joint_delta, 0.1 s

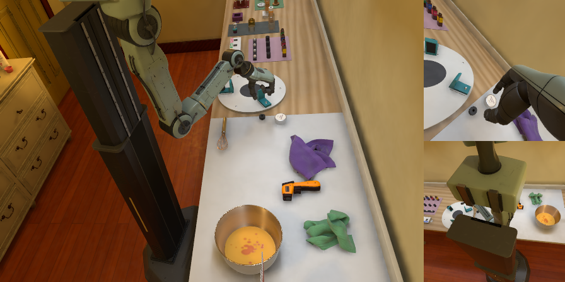R joints -61 0 113 -17 -80 27, 351 402 137, 0 0 -100, 85 53 0, 30, tips 19 23 149, 20 90 150, 8 53 90, -13 48 80. Torso joints 834. Base. Camera 597 -801 1074, -29 66 -70, 95 28 -14

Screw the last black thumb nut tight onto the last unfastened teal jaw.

R501500501501500499500t500500500i500500500m500499499r500500500 B505500514
